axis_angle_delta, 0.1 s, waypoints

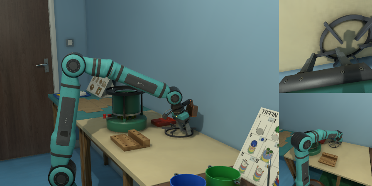R 623 -394 34, 33 -11 -94, 31 95 0, 65. Camera -799 -1504 614, 68 71 -20, 72 -70 -2

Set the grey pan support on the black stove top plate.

position: 0.0 0.1 5.6; rotation: 0.40 0.90 -0.17 0.3; gripper: 5.4
